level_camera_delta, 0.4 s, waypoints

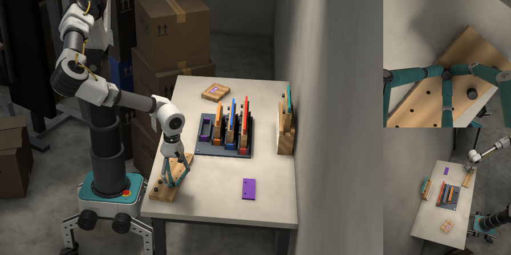R -69 1346 1578, 0 100 0, -99 0 11, 11, tips 0 -12 200, 10 6 200, -10 6 199. Base. Camera 1381, 0 57 82, 100 0 0

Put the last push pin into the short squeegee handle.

R500496500500500500489t500514495i483489492m517490492
